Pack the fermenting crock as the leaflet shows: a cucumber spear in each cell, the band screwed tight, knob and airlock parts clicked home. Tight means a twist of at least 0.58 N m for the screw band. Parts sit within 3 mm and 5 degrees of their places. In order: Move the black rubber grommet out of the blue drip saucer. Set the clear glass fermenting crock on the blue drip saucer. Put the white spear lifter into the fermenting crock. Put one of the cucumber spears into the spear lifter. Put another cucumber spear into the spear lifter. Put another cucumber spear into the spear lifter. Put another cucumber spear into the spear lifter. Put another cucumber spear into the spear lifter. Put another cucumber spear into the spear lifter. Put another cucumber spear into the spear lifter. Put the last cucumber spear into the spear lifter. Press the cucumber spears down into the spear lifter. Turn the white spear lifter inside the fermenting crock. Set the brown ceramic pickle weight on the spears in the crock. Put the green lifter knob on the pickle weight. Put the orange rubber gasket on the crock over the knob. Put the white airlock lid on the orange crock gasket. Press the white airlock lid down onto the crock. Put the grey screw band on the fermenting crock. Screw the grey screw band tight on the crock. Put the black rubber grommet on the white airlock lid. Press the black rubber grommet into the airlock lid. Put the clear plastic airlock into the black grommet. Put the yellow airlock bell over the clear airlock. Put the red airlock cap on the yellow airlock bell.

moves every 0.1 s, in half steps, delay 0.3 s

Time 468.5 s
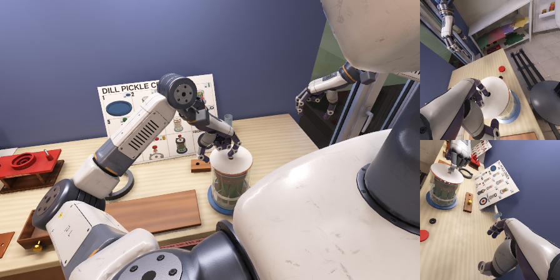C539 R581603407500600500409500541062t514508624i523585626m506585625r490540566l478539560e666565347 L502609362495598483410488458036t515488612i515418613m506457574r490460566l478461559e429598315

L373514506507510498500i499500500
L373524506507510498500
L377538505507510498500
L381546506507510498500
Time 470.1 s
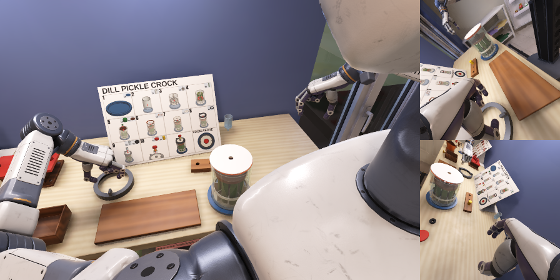C539 R581603407500600500409500541062t514508624i523585626m506585625r490540566l478539560e666565347 L416635366500600500402500481036t515488612i515418613m506457574r490460566l478461559e413597289

hold
hold
Lt500501501i500499502
Lt501505506i500494507
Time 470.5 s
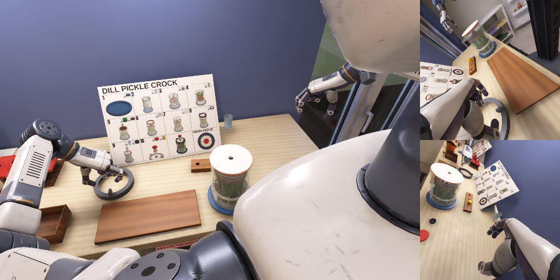C539 R581603407500600500409500541062t514508624i523585626m506585625r490540566l478539560e666565347 L414639367500600500402500482036t515488612i515418613m506457574r490460566l478461559e413598290

Lt501513511i500485511
Lt500519509i500480508
Lt500518504i501484503
hold
Lt500505500
hold
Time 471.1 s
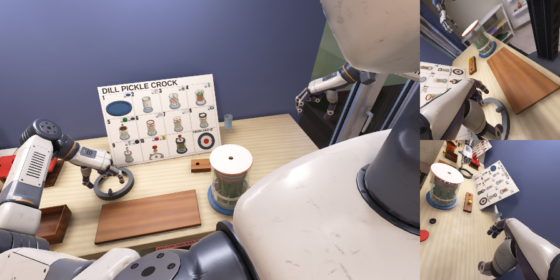C539 R581603407500600500409500541062t514508624i523585626m506585625r490540566l478539560e666565347 L414639367500600500402500482057t516501623i514402624m506457574r490460566l478461559e413598290

hold
Lt500483502i500512502
hold
Li500513501
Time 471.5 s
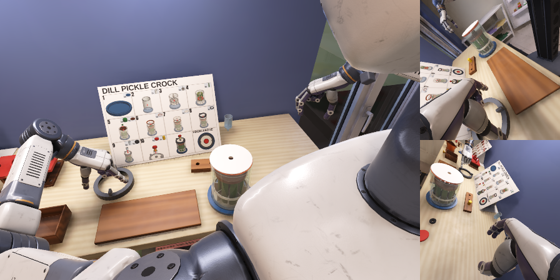C539 R581603407500600500409500541062t514508624i523585626m506585625r490540566l478539560e666565347 L414639367500600500402500482072t516512623i515394624m506457574r490460566l478461559e413598290

Lt500491500i500511500
Lt500491500i500511500
Lt500489500i500511500
Lt500491500i500511500
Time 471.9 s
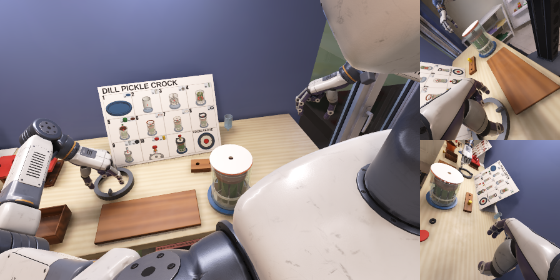C539 R581603407500600500409500541062t514508624i523585626m506585625r490540566l478539560e666565347 L414639367500600500402500482047t516495625i515410626m506457574r490460566l478461559e413598290

Lt500492500i500511500
Lt500492500i500512500
Lt499491500i500512500
Lt500490499i500506499
